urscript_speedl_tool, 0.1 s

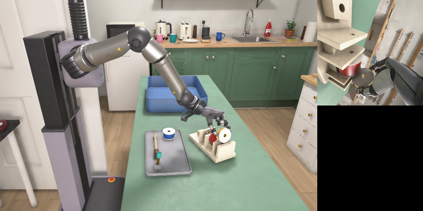R 249 471 751, 34 55 -76, 92 0 40, 34, tips 12 7 105, 12 69 105, 5 38 53, -8 36 47. Base. Camera 583, 0 43 90, 100 1 0

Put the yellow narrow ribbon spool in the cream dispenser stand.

speedl(in_tool([0.005, 0.002, 0.021, -0.01, 0.37, 0.00]), a=5)
rq_move(195)
set_thumb([0.000, 0.000, 0.000])
set_index([0.000, 0.000, 0.000])
set_middle([0.000, 0.000, 0.000])
set_ring([0.000, 0.000, 0.000])
set_base([0.000, 0.000, 0.00])
